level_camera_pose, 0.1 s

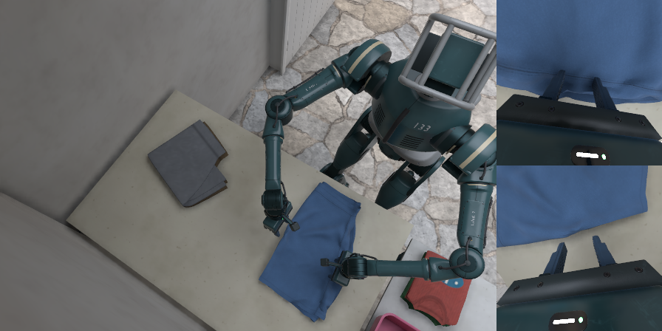R 65 1384 335, 15 97 -18, -56 -6 -83, 50. L 258 1479 201, -18 98 12, 43 -3 90, 52. Base. Camera 1498, -4 92 38, 100 4 0
R516846334515597482444494417050 L565870300482598512543497590052 B500500500

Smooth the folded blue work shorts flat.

L566870300483598512543497590052
